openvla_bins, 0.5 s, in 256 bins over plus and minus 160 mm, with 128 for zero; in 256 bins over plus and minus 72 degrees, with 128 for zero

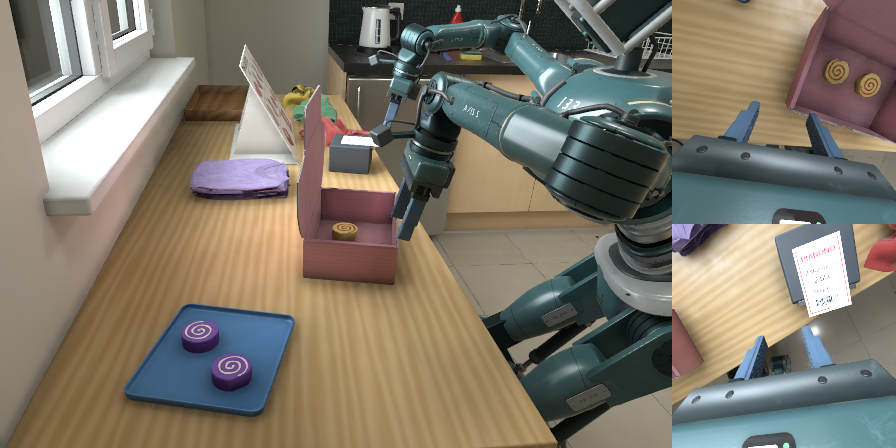R 132 -253 1307, -28 84 47, 22 -42 88, 50. L 107 -4 841, -28 86 44, -2 -46 89, 66. Base. Camera 488, 4 -90 -43

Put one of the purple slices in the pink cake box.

128 128 128 128 128 128 115 43 152 80 128 124 127 152 128 128 128
